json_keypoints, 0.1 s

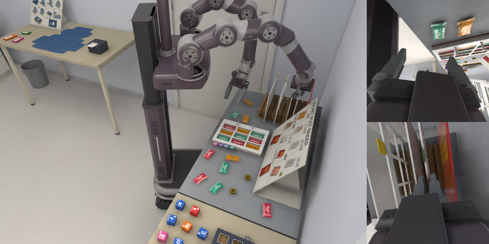R 607 -76 186, 21 46 -86, 91 -40 0, 14. L 286 5 85, -37 -52 -77, 63 -75 21, 94. Base. Camera 100 -1232 1016, -6 75 -66, 100 4 -5
{"right": {"points": [582.6, -131.3, 290.0, 591.7, -69.3, 186.2, 622.8, -83.1, 186.3]}, "left": {"points": [330.5, 67.8, 177.3, 321.9, -37.6, 96.9, 250.6, 48.1, 73.0]}, "base": [0.0, 0.0, 0.000]}

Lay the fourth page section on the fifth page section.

{"right": {"points": [583.4, -126.5, 284.4, 593.0, -64.5, 180.8, 624.1, -78.3, 181.0]}, "left": {"points": [330.5, 67.7, 177.2, 321.9, -37.7, 96.8, 250.6, 48.0, 72.9]}}
